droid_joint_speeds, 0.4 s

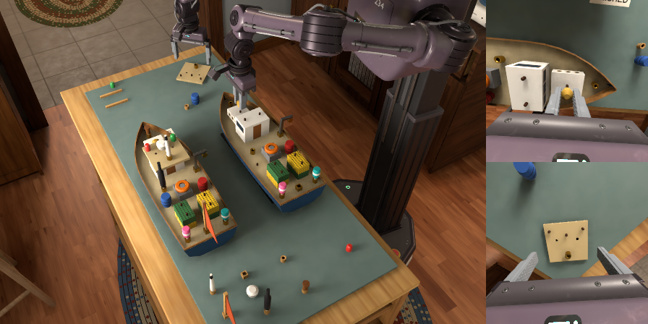R joints 98 61 -123 73 -65 11 -129, 503 -476 81, 0 0 -100, 80 -60 0, 110. L joints 103 -13 -115 72 -67 20 4, 458 -120 147, 0 0 -100, 13 -99 0, 20. Torso joints 824. Base. Camera 853 929 1135, -24 -62 -75, -93 37 -1

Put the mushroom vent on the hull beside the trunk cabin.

[-0.06, -0.03, 0.00, -0.04, 0.05, 0.01, 0.00, 0.00, -0.02, 0.00, -0.01, -0.01, 0.01, -0.02, 0.00, 0.89, 0.000, 0.000, 0.000, 0.000]
